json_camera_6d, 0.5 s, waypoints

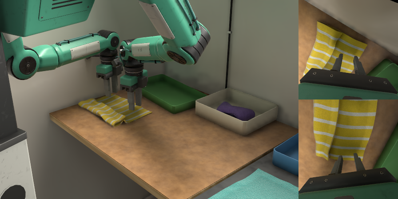R -52 18 1421, 2 92 40, 53 -35 78, 34. L -149 -32 1538, 4 92 40, 52 -36 77, 34. Base. Camera 639, -2 -91 -41
{"right": {"position": [-0.052, 0.018, 1.421], "rotation": [-0.850, -0.195, 0.489, 0.526, -0.348, 0.776], "gripper": 0.034}, "left": {"position": [-0.149, -0.032, 1.538], "rotation": [-0.851, -0.183, 0.492, 0.524, -0.358, 0.773], "gripper": 0.034}, "base": [0.000, 0.000, 0.000]}

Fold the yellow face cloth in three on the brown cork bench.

{"right": {"position": [-0.020, 0.006, 1.444], "rotation": [-0.874, -0.184, 0.450, 0.486, -0.357, 0.798], "gripper": 0.034}, "left": {"position": [-0.123, -0.042, 1.557], "rotation": [-0.876, -0.169, 0.453, 0.482, -0.371, 0.794], "gripper": 0.034}, "base": [0.000, 0.000, 0.000]}
